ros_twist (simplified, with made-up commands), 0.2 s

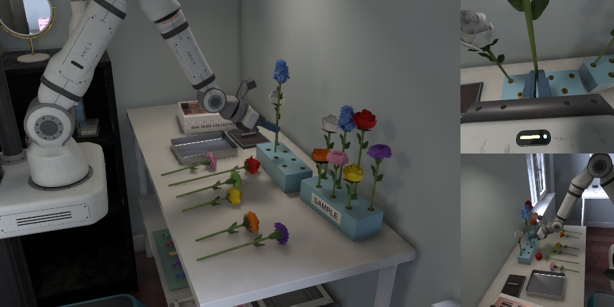R 672 6 157, 86 2 -51, 3 -100 1, 4. Camera 207 -1132 660, 25 87 -43, 96 -28 -1

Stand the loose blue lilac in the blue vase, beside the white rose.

twist: {linear: {x: 0.119, y: 0.071, z: -0.013}, angular: {x: 0.04, y: -0.10, z: 0.04}}
gripper: {position: 0.000}
